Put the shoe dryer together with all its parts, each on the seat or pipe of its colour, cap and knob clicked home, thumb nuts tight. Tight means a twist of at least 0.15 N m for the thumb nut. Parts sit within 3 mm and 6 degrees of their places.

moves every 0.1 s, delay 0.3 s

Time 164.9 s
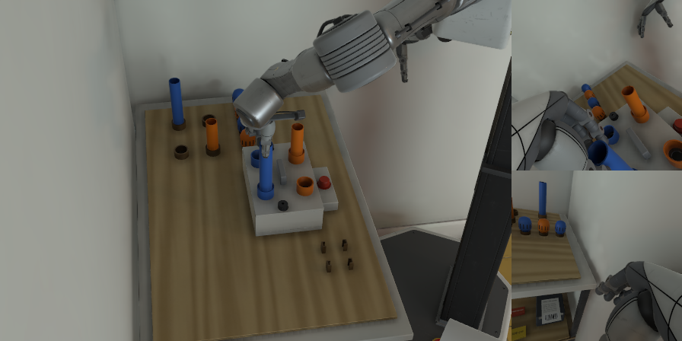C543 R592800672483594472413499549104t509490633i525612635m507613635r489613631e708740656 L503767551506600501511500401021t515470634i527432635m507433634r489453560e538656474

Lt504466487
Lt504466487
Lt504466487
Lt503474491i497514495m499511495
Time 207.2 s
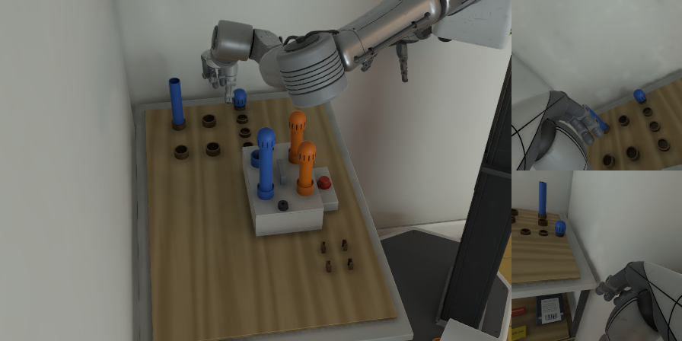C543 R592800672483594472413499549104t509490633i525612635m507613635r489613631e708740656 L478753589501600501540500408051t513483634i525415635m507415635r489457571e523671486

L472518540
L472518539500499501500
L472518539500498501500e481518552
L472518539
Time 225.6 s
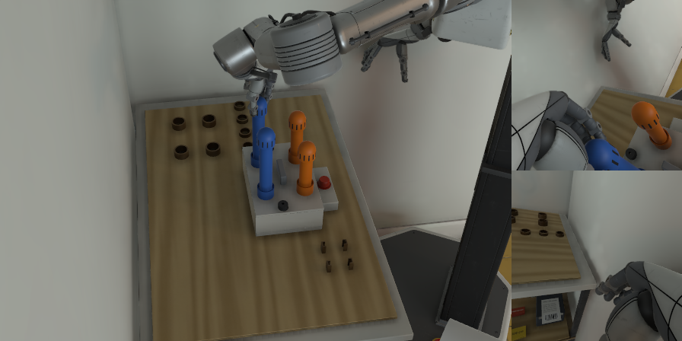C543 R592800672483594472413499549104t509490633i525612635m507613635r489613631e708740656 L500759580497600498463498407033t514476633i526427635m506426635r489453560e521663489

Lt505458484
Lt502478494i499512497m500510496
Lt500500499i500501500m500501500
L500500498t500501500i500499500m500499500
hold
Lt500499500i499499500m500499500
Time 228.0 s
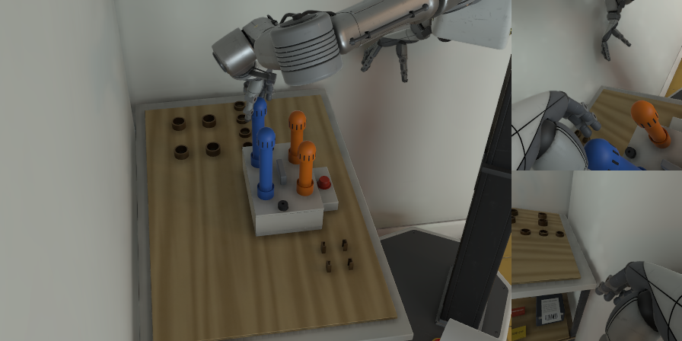C543 R592800672483594472413499549104t509490633i525612635m507613635r489613631e708740656 L499759579497600498463498407080t511497634i526401636m507402635r489456571e521663489

L501459498
L501454496
L502453493e510476494
L502456488e512478493
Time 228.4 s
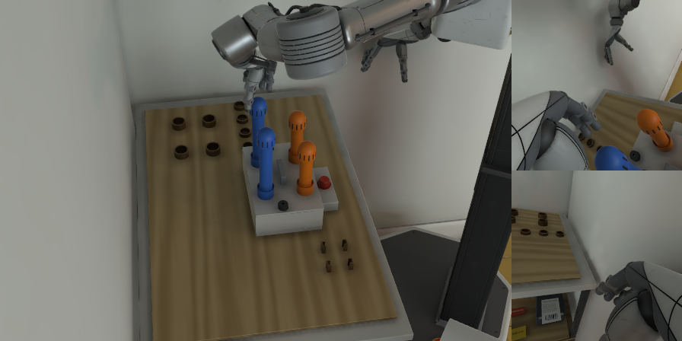C543 R592800672483594472413499549104t509490633i525612635m507613635r489613631e708740656 L499749579497600498463497407080t511497634i526401636m507402635r489456571e523659487

L503463483e514482492
L503472481
L503480482
L502489486
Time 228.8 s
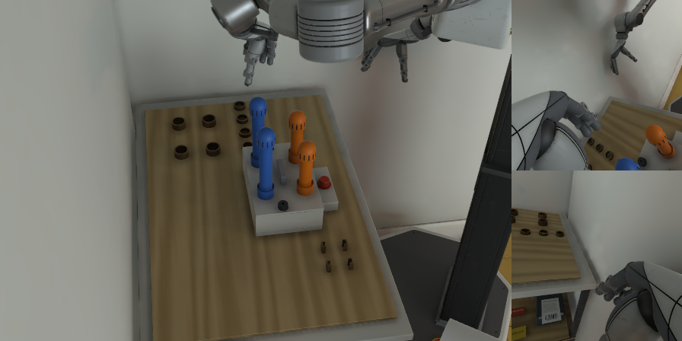C543 R592800672483594472413499549104t509490633i525612635m507613635r489613631e708740656 L500729576497600499463497407080t511497634i526401636m507402635r489456571e529648482

L501496492
hold
hold
hold
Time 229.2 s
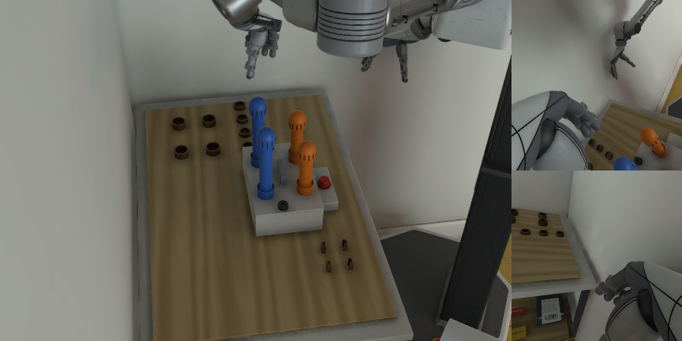C543 R592800672483594472413499549104t509490633i525612635m507613635r489613631e708740656 L501721569497600499463498407080t511497634i526401636m507402635r489456571e536643478

hold
hold
hold
hold
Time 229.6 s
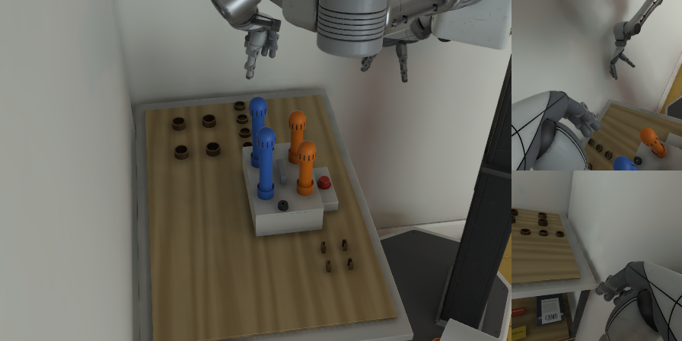C543 R592800672483594472413499549104t509490633i525612635m507613635r489613631e708741656 L501721569497600498463498407080t511497634i526401636m507402635r489456571e537643478

hold
hold
hold
hold
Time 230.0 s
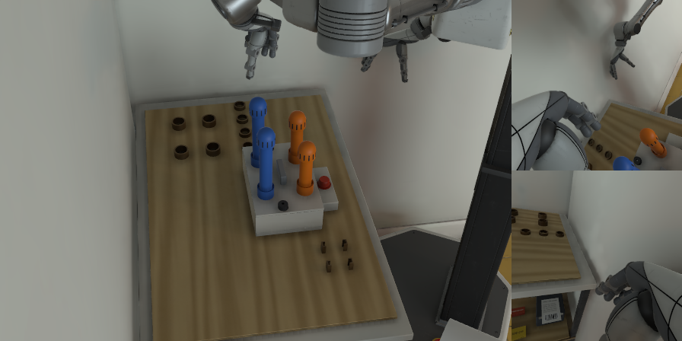C543 R592800672483594472413499549104t509490633i525612635m507613635r489613631e708740656 L501721569497600498463497407080t511497634i526401636m507402635r489456571e537643478

hold
hold
hold
hold
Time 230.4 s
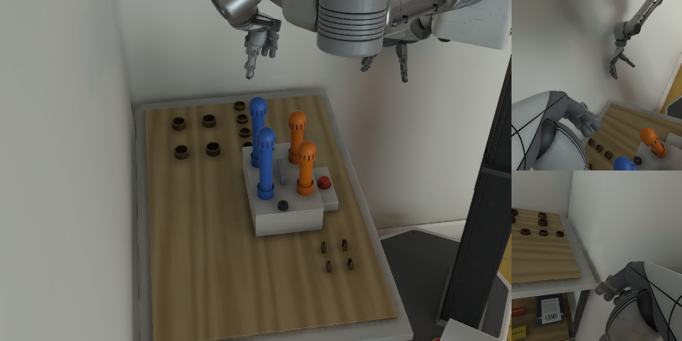C543 R592800672483594472413499549104t509490633i525612635m507613635r489613631e708740656 L501721569497600498463497407080t511497634i526401636m507402635r489456571e537643478

done
